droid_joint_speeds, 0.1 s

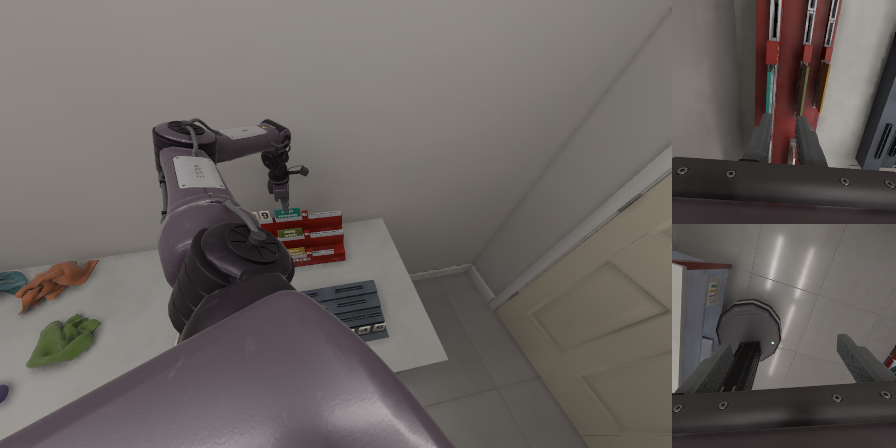R joints -19 125 24 122 -71 28 139, 399 -319 444, 0 0 -100, 0 -100 0, 110. L joints 52 94 -75 63 -71 12 -143, 285 708 263, 0 0 -100, -41 -91 0, 24. Torso joints 927. Base. Head 57 46. Camera 99 70 839, 37 58 -73, 84 -55 0

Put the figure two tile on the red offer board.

[-0.03, 0.02, 0.02, -0.01, 0.01, 0.00, 0.01, 0.00, 0.79, 0.41, -0.97, 1.13, 0.33, -0.29, 0.66, 0.78, 0.001, 0.000, 0.000, 0.00, 0.00, 0.00]
